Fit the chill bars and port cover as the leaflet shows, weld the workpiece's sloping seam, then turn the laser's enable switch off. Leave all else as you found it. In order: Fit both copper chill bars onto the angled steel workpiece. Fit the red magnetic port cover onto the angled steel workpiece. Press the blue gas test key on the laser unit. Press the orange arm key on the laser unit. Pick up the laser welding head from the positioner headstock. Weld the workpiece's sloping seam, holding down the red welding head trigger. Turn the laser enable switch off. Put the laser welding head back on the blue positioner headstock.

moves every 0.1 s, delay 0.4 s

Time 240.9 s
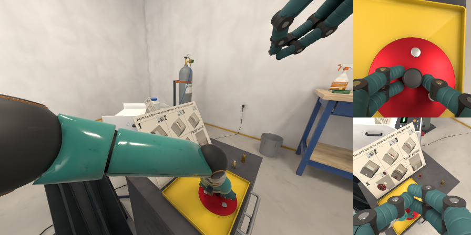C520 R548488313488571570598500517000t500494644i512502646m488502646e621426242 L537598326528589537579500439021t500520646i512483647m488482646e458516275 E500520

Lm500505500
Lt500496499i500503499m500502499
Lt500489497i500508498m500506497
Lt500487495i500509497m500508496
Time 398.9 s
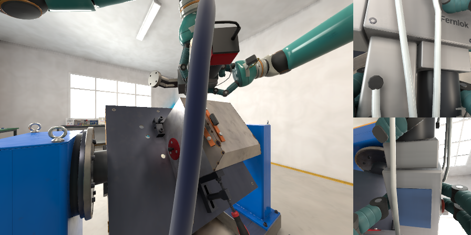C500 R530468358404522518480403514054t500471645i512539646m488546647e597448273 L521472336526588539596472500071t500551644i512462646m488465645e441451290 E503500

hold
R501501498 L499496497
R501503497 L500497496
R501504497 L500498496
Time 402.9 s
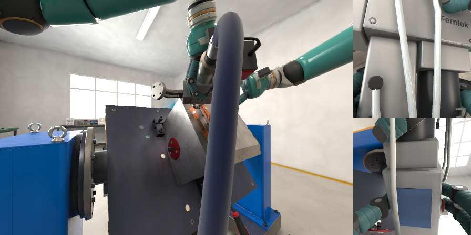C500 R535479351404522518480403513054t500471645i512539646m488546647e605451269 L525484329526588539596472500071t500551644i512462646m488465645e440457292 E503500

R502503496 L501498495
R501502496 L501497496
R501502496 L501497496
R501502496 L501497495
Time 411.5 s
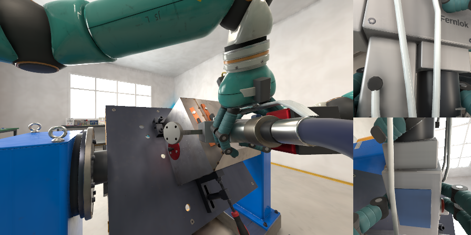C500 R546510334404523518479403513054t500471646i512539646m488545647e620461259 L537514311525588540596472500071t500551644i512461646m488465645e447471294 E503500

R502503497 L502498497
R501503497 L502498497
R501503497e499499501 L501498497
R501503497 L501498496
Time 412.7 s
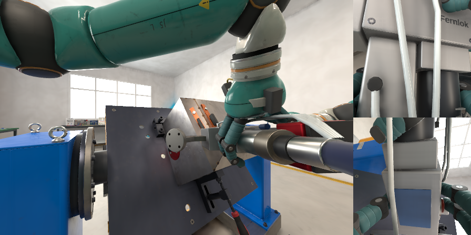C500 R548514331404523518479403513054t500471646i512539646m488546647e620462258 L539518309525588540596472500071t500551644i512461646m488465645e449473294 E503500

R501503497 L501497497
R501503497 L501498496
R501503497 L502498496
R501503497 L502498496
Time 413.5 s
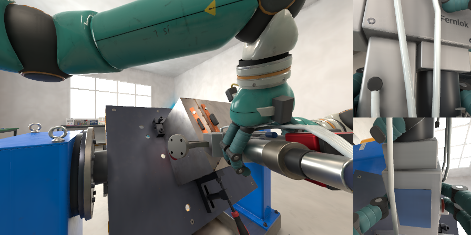C500 R550517329404523518479403513054t500471646i512539646m488546647e621464257 L540521307525588540596472500071t500551644i512461646m488465645e451475294 E503500

R501503497 L502498496
R501503497500500501500 L501498496
R501503498 L501498497
hold
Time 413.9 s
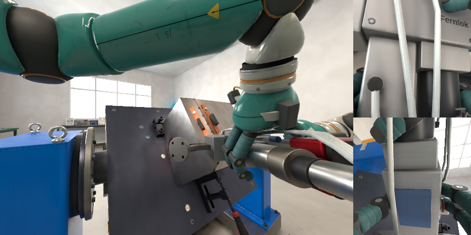C500 R550519328404523518479403513054t500471646i512539646m488546647e622464257 L541523306525588540596472500071t500551644i512461646m488465645e451475294 E503500

R500500499
L500494498
hold
hold
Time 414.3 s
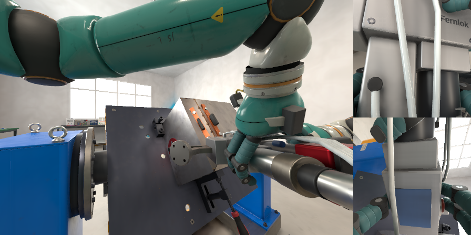C500 R551520328404522518480403513054t500471646i512539646m488546647e622466257 L541525305525588540596472500071t500551644i512461646m488465645e452476294 E503500

hold
R499499500
hold
hold
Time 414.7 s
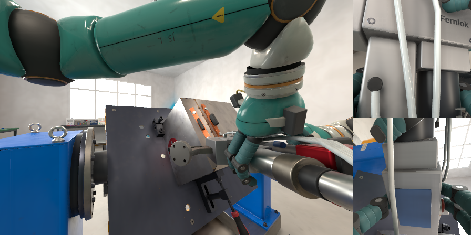C500 R551521328404522518480403513054t500471646i512539646m488546647e622466257 L541525305525588540596472500071t500551644i512461646m488465645e452476294 E503500

R500500499 L500495497
R501502498 L501497496
R501503497 L502498495
R501503497 L502498495
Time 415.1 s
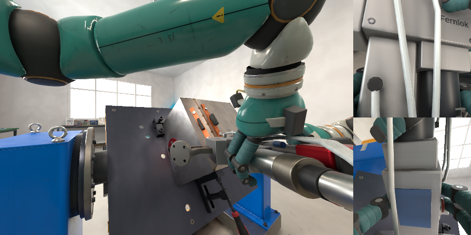C500 R551521328404522518480403513054t500471646i512539646m488546647e622466257 L541525305525588540596472500071t500551644i512461646m488465645e452476294 E503500

R501502497 L502497495
R501502497 L501498495
R501503497 L501498496
R500503497 L501498496
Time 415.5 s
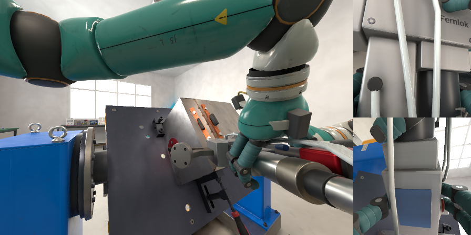C500 R551522327404523518480403513054t500471646i512539646m488546647e623466256 L542526304525588540596472500071t500551644i512461646m488465645e453477294 E503500

R500503497 L501498496500500501500
R501503497 L501498495
R501503497 L502498496
R501502498 L502498496
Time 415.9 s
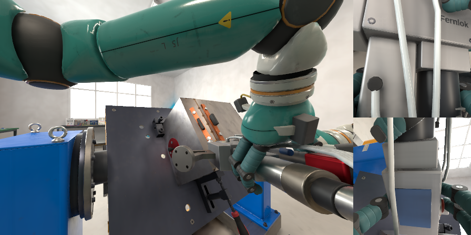C500 R552523326404523518480403513054t500471646i512539646m488546647e623467256 L542527303525588540596472500071t500551644i512461646m488465645e454478293 E503500

R501502497 L501498496
R500503497 L501498496
R500503497 L501498496
R501502497 L501498496
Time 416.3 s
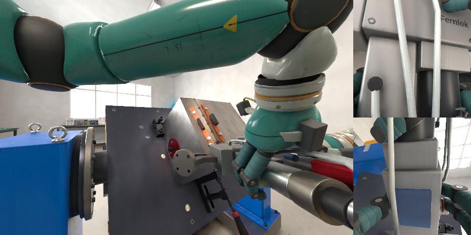C500 R553525325404523518480403513054t500471646i512539646m488545647e624467255 L543529302525588540596473501071t500551644i512461646m488465645e455479293 E503500

R501502497 L502498496
R501503497 L502498496
R500503497 L501499496
R500503497 L501499496
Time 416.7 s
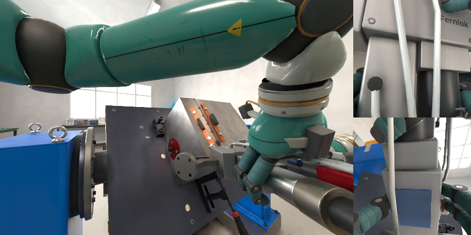C500 R553527324404523518480403513054t500471646i512539646m488545647e624468255 L544530301525588540596473501071t500551644i512461646m488465645e456479293 E503500

R500503497i500477496m500483497 L501498496
R501502497 L501498496
R501502497 L502498496
R501502497 L502497495
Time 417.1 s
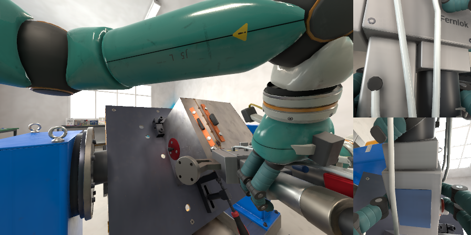C500 R554528323404523518479403513054t500471646i512539646m488545647e624469255 L544532300525588540596473501071t500551644i512461646m488465645e456480293 E503500

R500498495 L501493494
R499492493 L500488492
R498487490 L499483488
R498486488 L499482487
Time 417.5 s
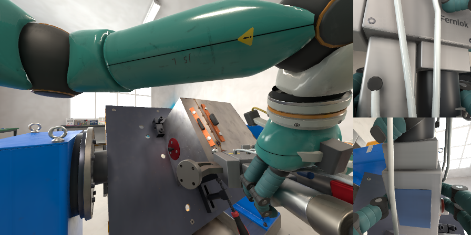C500 R555530322404523518479403513054t500471646i512539646m488545646e625470254 L545533299525588540596473501071t500551644i512461646m488465645e457481293 E503500

R498490492e502490494 L499486490
Re500495499 L500491495
hold
R499499500
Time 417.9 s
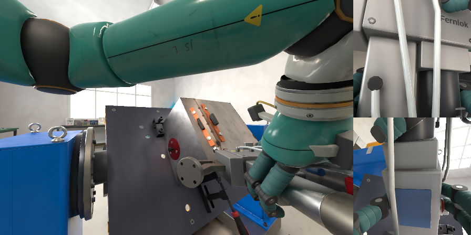C500 R555527318404523518479403513054t500471646i512539646m488545646e626468252 L545530296525588540596472500071t500551644i512461646m488465645e458480293 E503500

hold
hold
hold
hold
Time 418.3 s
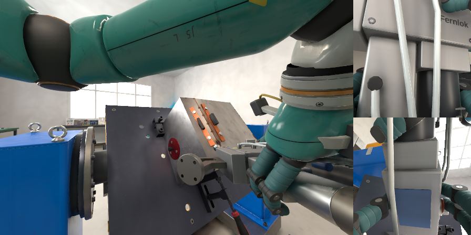C500 R555525317404523518479403513054t500471646i512539646m488545646e627465250 L545529295525588540596473501071t500551644i512461646m488465645e459479293 E503500

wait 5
R497495505 L498491503
R495492510 L496487508
R494491512 L495487511
R494494511 L495490510
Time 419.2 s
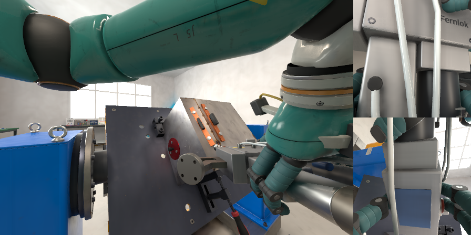C500 R555525317404523518479403513054t500471646i512539646m488545646e627465250 L545529295525588540596473500071t500551644i512461646m488465645e459479293 E503500

R496498509 L497493507
R497501506 L498496505
R498502504 L499497502
L500496501
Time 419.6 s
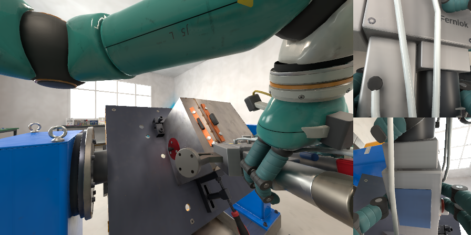C500 R554523321404523518479403513054t500471646i512539646m488545646e626465252 L544526298525588540596473500071t500551644i512461646m488465645e457477293 E503500

R499499501 L500495500
R499499501 L499495499
L499495499
R498499500
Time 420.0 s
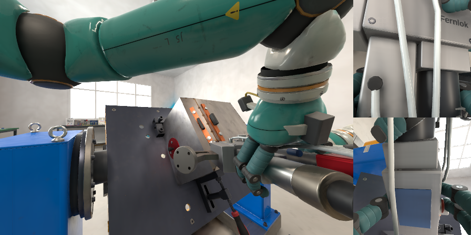C500 R553523324404523518479403513054t500471646i512539646m488545646e624466254 L543527301525588540596473500071t500551644i512461646m488465645e455478293 E503500

hold
hold
R499499500 L500495499
R499500501
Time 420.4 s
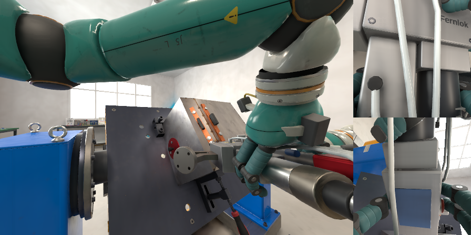C500 R553523324404523518479403513054t500471646i512539646m488545646e624466255 L543527302525588540596472500071t500551644i512461646m488465645e455478293 E503500

L499495499
hold
hold
hold
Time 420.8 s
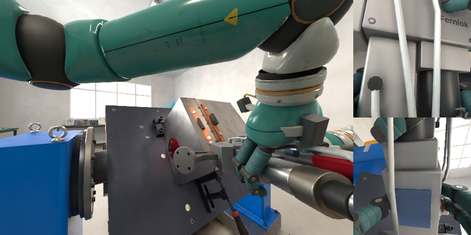C500 R553523325404523518479403513054t500471646i512539646m488545646e624466255 L543527302525588540596472500071t500551644i512461646m488465645e455478293 E503500

hold
hold
R499499500 L500495499
R499500501
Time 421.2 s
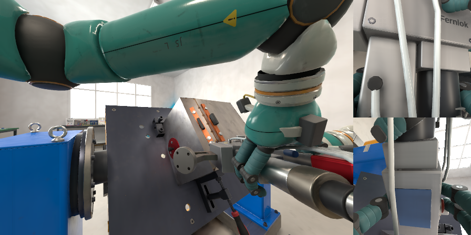C500 R553524325404523518479403513054t500471646i512539646m488545646e624466255 L543527302525588540596472500071t500551644i512461646m488465645e455478293 E503500

L500495499
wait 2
R499500499 L500496498
R499501499 L500497498
R500502498 L501498497
R501503497 L501498496
